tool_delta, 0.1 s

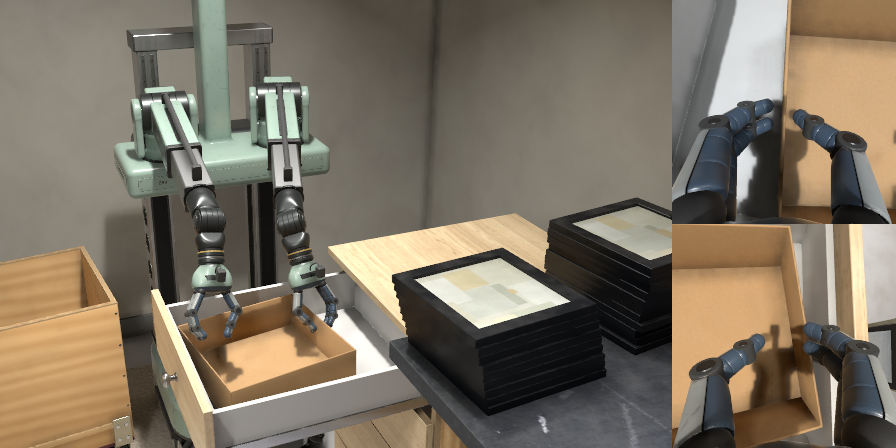R -266 898 1473, 7 84 -54, -89 -19 -42, 42, tips 0 -30 146, 12 29 147, -12 29 147. L -39 946 1590, 27 85 -44, -85 0 -53, 21, tips 0 19 145, 12 -20 146, -12 -20 146. Camera 1023, 0 40 92, 100 0 0

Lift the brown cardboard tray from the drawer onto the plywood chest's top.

R500500500500500500501t500500500i500500500m500500500 L500500505500500500493t500496500i500504500m500504500
